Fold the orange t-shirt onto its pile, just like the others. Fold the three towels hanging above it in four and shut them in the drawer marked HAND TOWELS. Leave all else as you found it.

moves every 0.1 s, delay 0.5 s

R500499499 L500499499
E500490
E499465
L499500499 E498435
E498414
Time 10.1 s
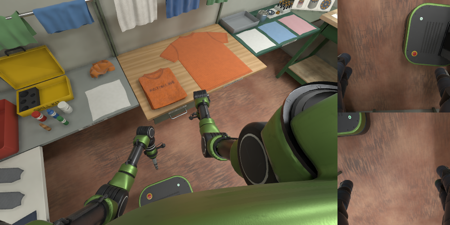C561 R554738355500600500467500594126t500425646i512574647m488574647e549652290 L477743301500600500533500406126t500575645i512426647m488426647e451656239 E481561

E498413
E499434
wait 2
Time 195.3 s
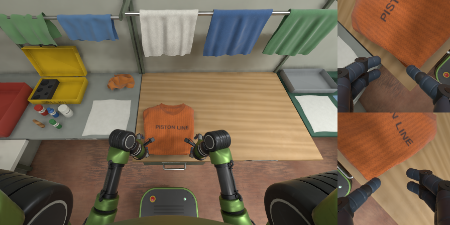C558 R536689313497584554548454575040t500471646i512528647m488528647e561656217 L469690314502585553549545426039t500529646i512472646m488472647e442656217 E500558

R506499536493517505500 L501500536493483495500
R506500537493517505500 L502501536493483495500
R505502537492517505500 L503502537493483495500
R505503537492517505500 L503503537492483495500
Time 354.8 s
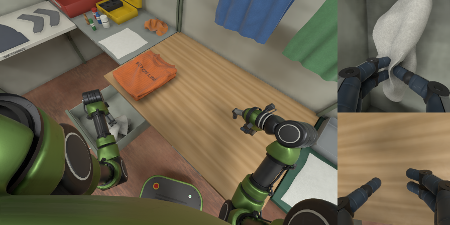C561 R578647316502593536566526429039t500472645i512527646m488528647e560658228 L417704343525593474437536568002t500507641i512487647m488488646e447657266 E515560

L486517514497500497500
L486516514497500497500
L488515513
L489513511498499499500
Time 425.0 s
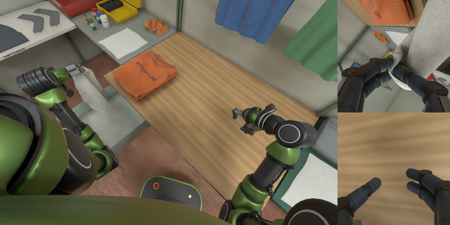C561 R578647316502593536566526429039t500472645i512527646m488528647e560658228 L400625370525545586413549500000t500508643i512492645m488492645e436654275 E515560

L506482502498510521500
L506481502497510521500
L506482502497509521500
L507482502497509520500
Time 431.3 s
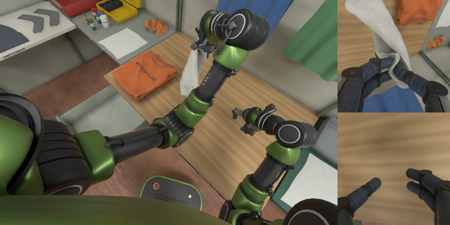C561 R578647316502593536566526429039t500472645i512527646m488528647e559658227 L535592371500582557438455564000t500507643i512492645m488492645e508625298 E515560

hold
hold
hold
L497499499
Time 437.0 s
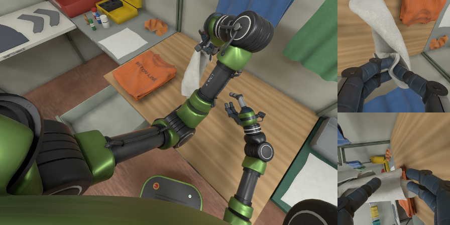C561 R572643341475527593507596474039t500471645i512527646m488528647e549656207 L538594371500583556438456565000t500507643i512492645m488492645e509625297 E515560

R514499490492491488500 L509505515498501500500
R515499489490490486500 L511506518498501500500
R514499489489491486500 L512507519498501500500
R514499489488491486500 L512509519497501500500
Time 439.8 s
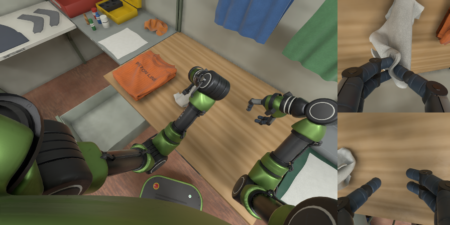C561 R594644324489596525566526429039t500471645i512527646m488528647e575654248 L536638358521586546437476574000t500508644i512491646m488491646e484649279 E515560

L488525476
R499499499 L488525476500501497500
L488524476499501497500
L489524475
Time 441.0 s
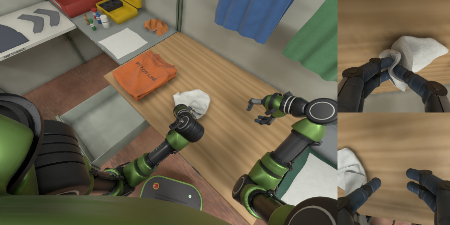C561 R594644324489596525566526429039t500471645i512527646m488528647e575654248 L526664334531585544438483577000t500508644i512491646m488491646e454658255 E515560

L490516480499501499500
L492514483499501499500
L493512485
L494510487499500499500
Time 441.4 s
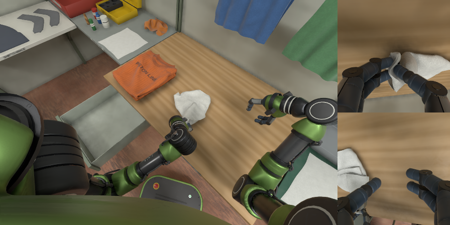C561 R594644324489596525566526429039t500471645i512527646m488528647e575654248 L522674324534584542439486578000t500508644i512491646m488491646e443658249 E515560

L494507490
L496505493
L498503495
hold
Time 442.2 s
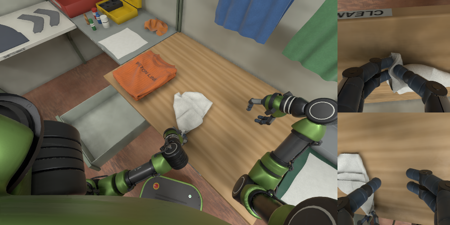C561 R595644324489596525566526429039t500471645i512527646m488528647e575654248 L517682314536584540439488579000t500508644i512491646m488491646e430655245 E515560

hold
hold
R500500499 L501500500
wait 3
L499499499
hold
hold
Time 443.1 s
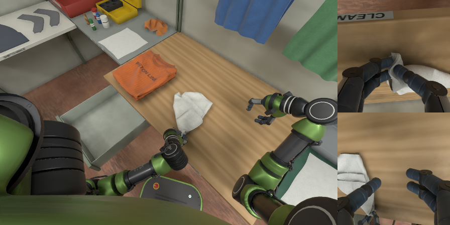C561 R595644324489596525566526429039t500471645i512527646m488528647e575654248 L517683314536584540439488579000t500508644i512491646m488491646e430655245 E515560

L499499499t500496498i500504498m500504498
L499498498t500503500i500498499m500499499
L498498498t500511501i500491500m500492500
L498498498t500507502i500494501m500495501
L498498498t500514502i500487501m500487501
L498497498
L498496498t500507500
L498494497m500497500
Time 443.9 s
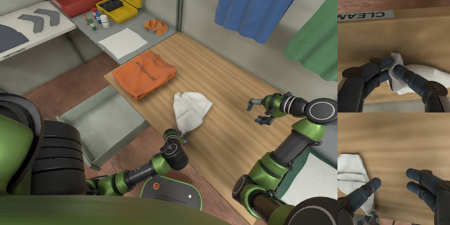C561 R595644324489596525566526429039t500471645i512527646m488528647e575654248 L517682314536584540439488579001t500509644i512491646m488490646e430655245 E515560

L498490496500500501500
L498486495
L498481495499499502500
L499479495498498503500
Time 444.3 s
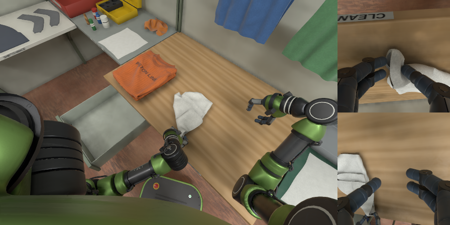C561 R595644324489596525566526429039t500471645i512527646m488528647e575654248 L517682313536584540439488579026t500522646i512480647m488479647e429655245 E515560

L500480496497498504500
L502484497497498504500
L506488501497498504500
L511492504497497504500
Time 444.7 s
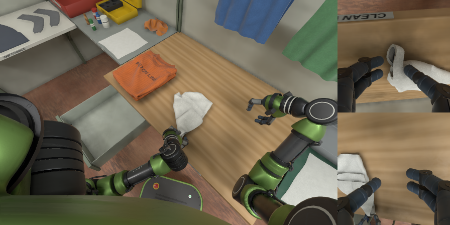C561 R595644324489596525566526429039t500471645i512527646m488528647e575654248 L516679312535585540439488579031t500525646i512476647m488476647e429655245 E515560

L516494509497497505500
L519494512497497505500
L522495515496497505500
L523496516496497504500
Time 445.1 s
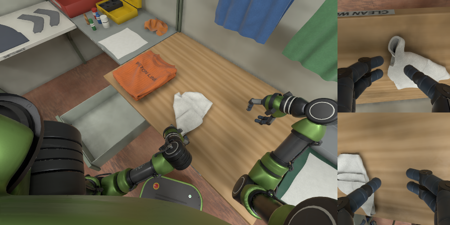C561 R595644324489596525566526429039t500471645i512527646m488528647e575654248 L516672311531587538438488578031t500525646i512476647m488476647e434657247 E515560

L523497516497497504500
L521498516497497504500
L519499515497498504500
L518501515497498504500
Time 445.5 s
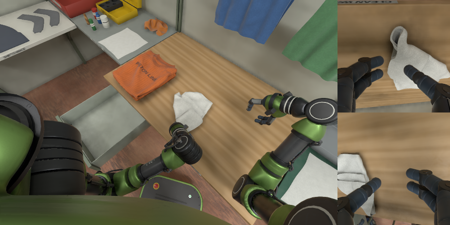C561 R595644324489596525566526429039t500471645i512527646m488528647e575654248 L521670314525590536436487576031t500525646i512476647m488476647e446658252 E515560

L517503514498497504500
L517505515498497504500
L517506515498497504500
L517507515498498504500
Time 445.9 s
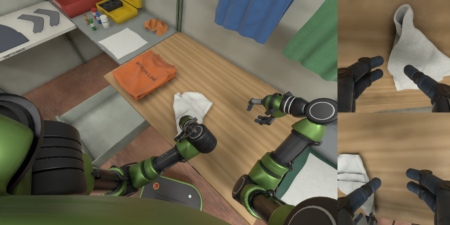C561 R595644324489596525566526429039t500471645i512527646m488528647e575654248 L528669319519592533434487574031t500525646i512476647m488476647e459658257 E515560

L516508514498498504500
L515509513499498504500
L512508511499498503500
L510507509499498502500
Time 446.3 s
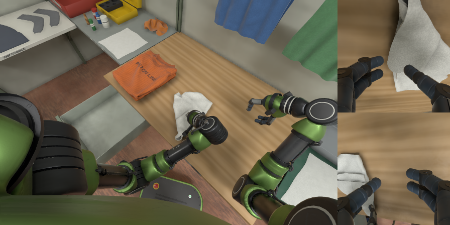C561 R595644324489596525566526429039t500471645i512527646m488528647e575654248 L535670325512595530432486572031t500525646i512476647m488476647e470656262 E515560

L506505506
L504503504
L501502501500500500500
L500500500
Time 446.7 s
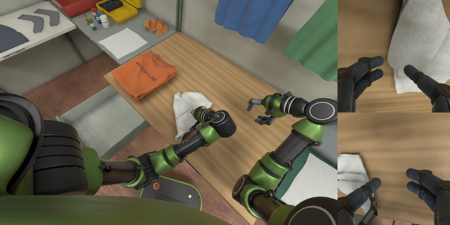C561 R595644324489596525566526429039t500471645i512527646m488528647e575654248 L541673330507596528431484571031t500525646i512476647m488476647e478654267 E515560

hold
hold
L500500499501500501500
L500501498502499502500
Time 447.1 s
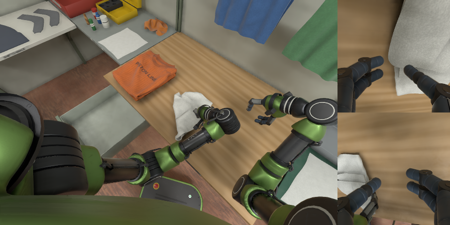C561 R594644324489596525566526429039t500471645i512527646m488528647e575654248 L544675333504596527430483570031t500525646i512476647m488476647e481652269 E515560

L500503497503499505500
L501505496505498507500
L501507496506498509500
L501508495507497510500
L500509496507497511500
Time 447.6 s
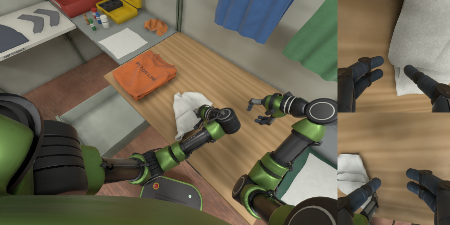C561 R594644324489596525566526429039t500471645i512527646m488528647e575654248 L545676333503596527430483570031t500525646i512476647m488476647e482652269 E515560

L500509497507498511500
L500510499507498511500
L499510499507498511500
L498509500506498510500
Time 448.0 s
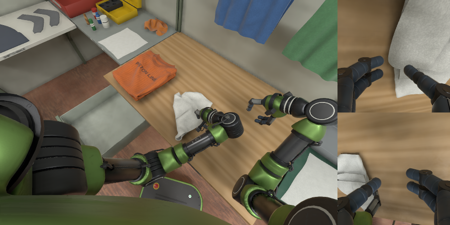C561 R595644324489596525566526429039t500471645i512527646m488528647e575654248 L545677332495595532431474567031t500525646i512476647m488476647e484651268 E515560

L497508501505499509500
L497506502504500506500
L497504502503500504500t500499500i500501500m500501500
L497502501t500495499i500504499m500504499
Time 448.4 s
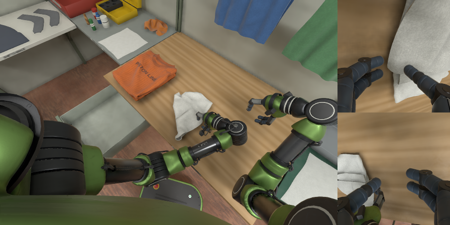C561 R594644324489596525566526429039t500471645i512527646m488528647e575654248 L545681332481590540434459562031t500525646i512476647m488476647e487650268 E515560

L497501501t500497500i500504500m500504500
L497501501t500495499i500504499m500504499
L497501502t500498500i500503500m500503500
L497501502t500496499i500503499m500503499
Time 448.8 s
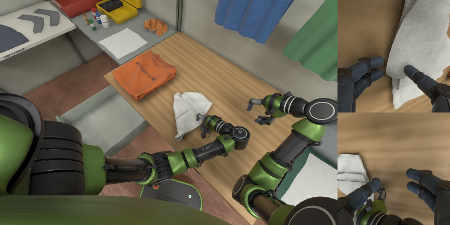C561 R594644324489596525566526429039t500471645i512527646m488528647e575654248 L544684332471584545438447558031t500525646i512476647m488476647e490649268 E515560

L497501502t500490497i500507498m500507498
L497500501t500482492i500514495m500513495
L497499501t500480491i500516494m500516494
L497498502t500485493i500513495m500513495
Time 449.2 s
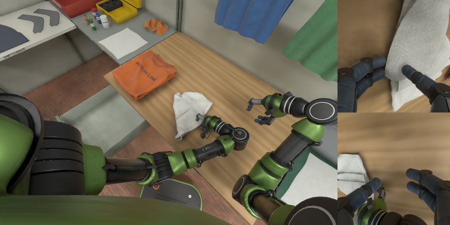C561 R594644324489596525566526429039t500471645i512527646m488528647e575654248 L544685333469583546439445557024t500521645i512480646m488480646e490649268 E515560

L497498502i500509497m500509497
L497497502t500493497m500508498
L497497502t500493498i500508498m500507498
L497496502t500492497i500508497m500508497
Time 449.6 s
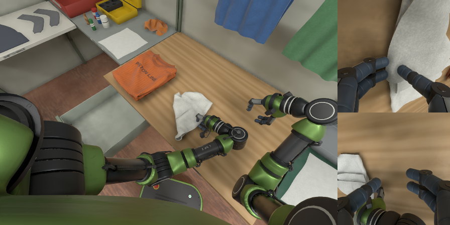C561 R594644324489596525566526429039t500471645i512527646m488528647e575654248 L543685334469583546439446557012t500514643i512484645m488484645e490649268 E515560

L496496501i500509497m500508497
L497495501t500491496m500509497
L497495501i500510496
L498496501t500490495m500509496
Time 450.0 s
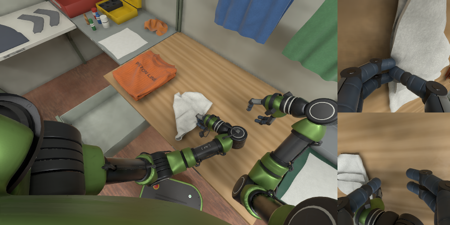C561 R594644324489596525566526429039t500471645i512527646m488528647e575654248 L542685335469583546439446557000t500502638i512494642m488495642e489649268 E515560

Li500510496m500510496
Lt500489495
hold
Lt500489494i500511495m500510495
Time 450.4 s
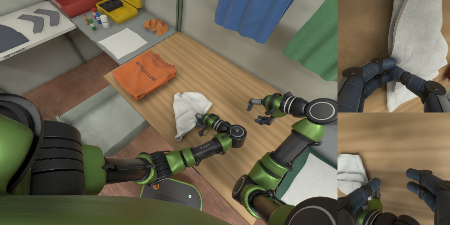C561 R594644324489596525566526429039t500471645i512527646m488528647e575654248 L542683335469583546439446557000t500502640i512495643m488496643e489649268 E515560

Lt500488494i500512495m500511495
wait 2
Lt500488493i500512494m500512494
L499499500499500499500t500490494i500511495m500510495
L498497500499500498500t500498499i500504498m500504499
L498495500497500495500t500508503i500495501m500495501
L498492499495501492500t500512504i500493502m500492502
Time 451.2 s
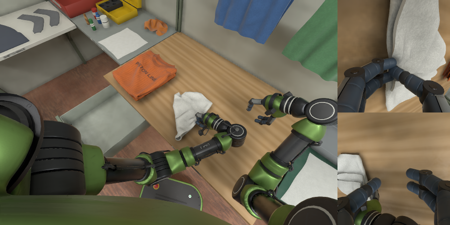C561 R594644324489596525566526429039t500471645i512527646m488528647e575654248 L541683336469583546439446557000t500501641i512496644m488496644e489649268 E515560

L498490500492502490500t500513504i500491502m500491502
L497490500491502489500
L496492502490502488500t500506501i500494501m500495501
L495494503490502488500i500497500
L494494506490502488500t500503500i500496500m500496500
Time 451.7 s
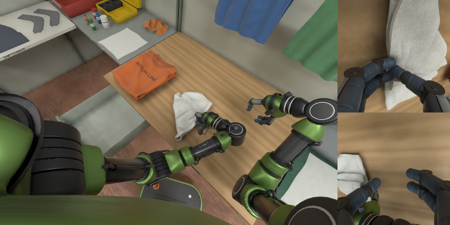C561 R594644324489596525566526429039t500471645i512527646m488528647e575654248 L541682336472585544437449559000t500504642i512494645m488494645e488649268 E515560

L492495508491502488500
L490496510491502489500t500504500i500496500m500496500
L488497511491502490500t500503500
L489498510493502491500t500504500i500496500m500496500
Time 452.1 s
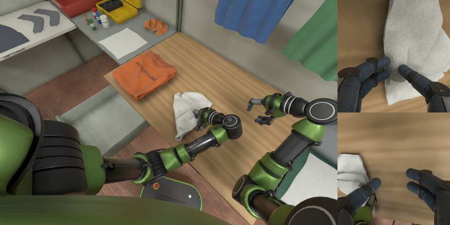C561 R594644324489596525566526429039t500471645i512527646m488528647e575654248 L541679336486593534432465565013t500516645i512486647m488486647e485651269 E515560

L492499507495502494500
L494499504497501496500i500498500
hold
hold
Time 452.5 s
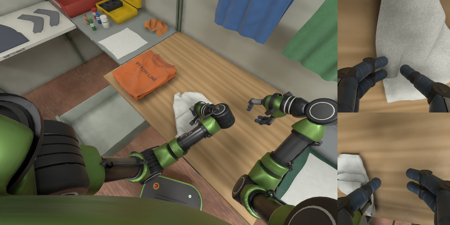C561 R594644324489596525566526429039t500471645i512527646m488528647e575654248 L539678339500597523431483570020t500519645i512482647m488482647e481652271 E515560

hold
L499500499
L501502499499500502500
L503503499497500503500
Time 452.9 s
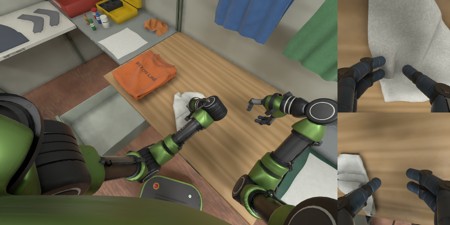C561 R595644324489596525566526429039t500471645i512527646m488528647e575654248 L537677341508598517431493572026t500522646i512479647m488479647e478653272 E515560

L504504499497500504500
L504504498
L503504498499500501500
L502505498
L501506498
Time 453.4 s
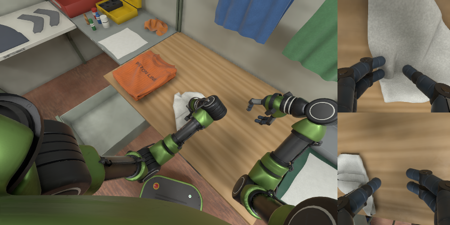C561 R595644324489596525566526429039t500471645i512527646m488528647e575654248 L537678341507598516431493572026t500522646i512479647m488479647e478653272 E515560

L500506499
L499506499
L499505499
L499505499
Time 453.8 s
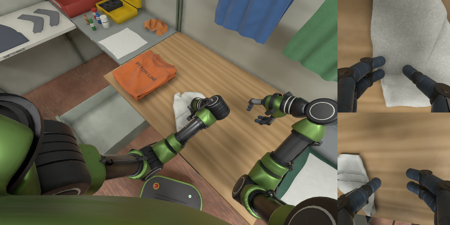C561 R594644324489596525566526429039t500471645i512527646m488528647e575654248 L538680341504599514431493572026t500522646i512479647m488479647e480652274 E515560

L499505500
L499505500
L499505500
L499505499
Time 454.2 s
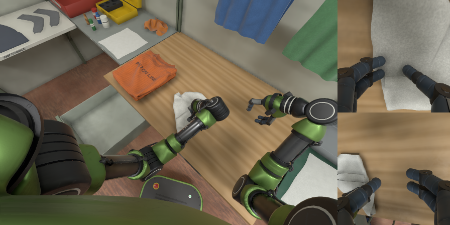C561 R594644324489596525566526429039t500471645i512527646m488528647e575654248 L539682341504599514431493572026t500522646i512479647m488479647e480652273 E515560

L499504499
L499499499
hold
Lm500499500
